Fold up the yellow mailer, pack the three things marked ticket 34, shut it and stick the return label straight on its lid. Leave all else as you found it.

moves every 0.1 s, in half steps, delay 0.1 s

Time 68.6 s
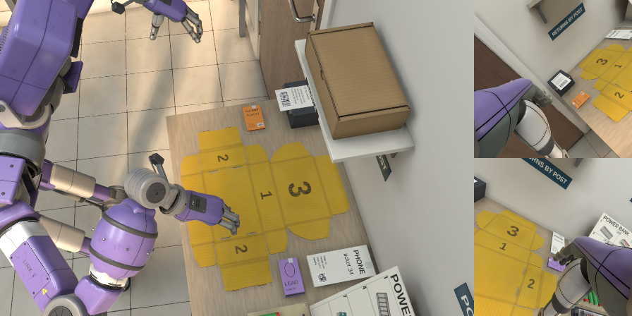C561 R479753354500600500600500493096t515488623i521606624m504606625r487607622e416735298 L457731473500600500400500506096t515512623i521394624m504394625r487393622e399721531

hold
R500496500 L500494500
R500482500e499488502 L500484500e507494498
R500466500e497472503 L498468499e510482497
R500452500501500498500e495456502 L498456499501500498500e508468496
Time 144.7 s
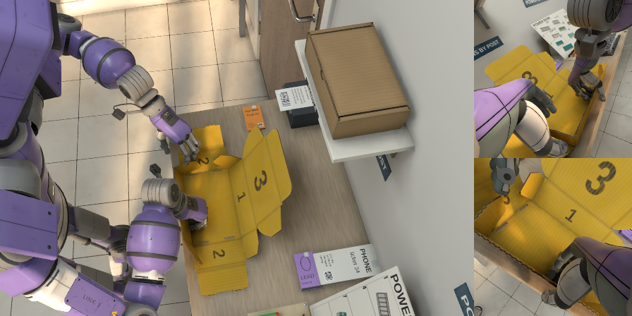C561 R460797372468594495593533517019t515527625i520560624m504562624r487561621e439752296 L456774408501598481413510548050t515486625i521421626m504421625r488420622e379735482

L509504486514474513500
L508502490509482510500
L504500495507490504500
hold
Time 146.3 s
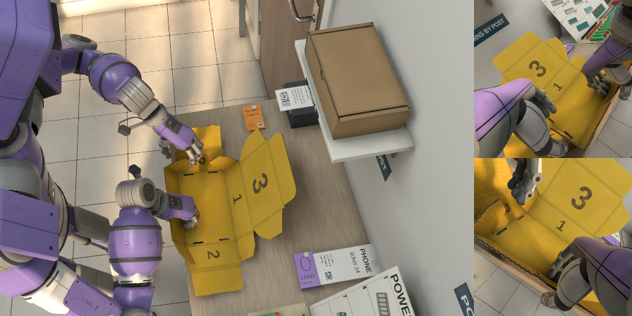C561 R456788371484599498597516516029t515522625i521566625m504567625r487566621e436754294 L457774406495599491405499532050t515486625i521421626m504421625r488420622e388746473

R552462435494472494500t500503500i500502501m500496501r500495500
R566486413494464494500m500495500r500498500 L501500498
R568498405494460494500t501509498i500496499m500498499
R568504405494458494500t502526492i500486496m500494497 L498504493502496501500
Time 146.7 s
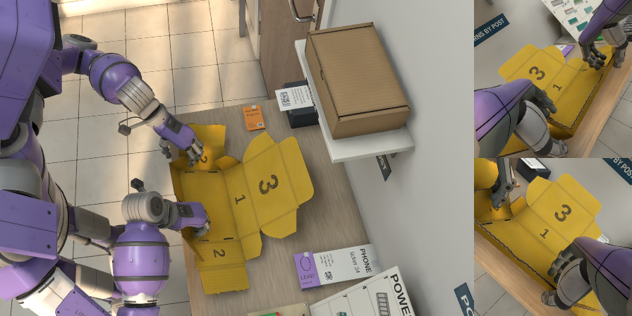C561 R466780358491599492593512535025t515526625i521569626m504562625r487560621e440743281 L457774406495599491405499532050t515486625i521421626m504421625r488420622e388746473

R569506409493460496500t504538483i500478492m500491495 L496508486501490503500
R568506411496460494500t504533483i500480493m500490496 L493512470505480504500
R567508415498460493500i499482493r501498500 L491516457507470504500
R561512432508464490500t503527485m501492497r500497500 L490516448509464505500
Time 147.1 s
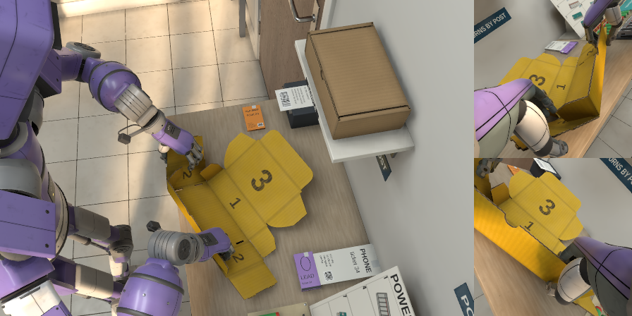C561 R481781339498599487580510560000t517543620i522557623m504556623r487560622e435727263 L456776402495600492403496523050t515486625i521421626m504421625r488420622e389749469

R555514457517470487500t503524487i499486495m501491497r500496500 L489518446509462505500t500499499
R546514484524474485500t502521490i500488496m501492497 L489518446509460505500
R539516498529476483500t501516493i499491497m500494498 L486524447509460503500
R536516506533480484500t499511496i499495499m500497499 L490546461507472498500
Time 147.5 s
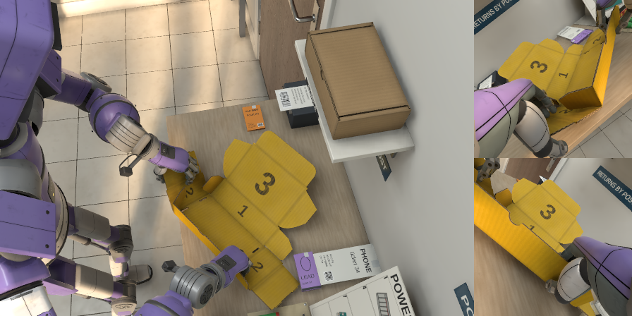C561 R491783332508600500565494575000t518543621i522556623m505554623r487556622e430719256 L454780392493600496400493495049t515485624i521421626m504421625r488420622e395761451

R542516506533482484500t497506498i499499500m499500500 L491572476507484492500t500499500i500501500r500501500
R546516507529484484500t495503499i500502501m500502501 L497576490505494491500m500501500e462504506
R542514506524486485500t494502499i500504501m500502501 L499560497503500492500e471498516
R544512509522488484500t490506498i500504501r500499500e497548520 L502550501499502496500t500498500i500503500m500502500r500502500
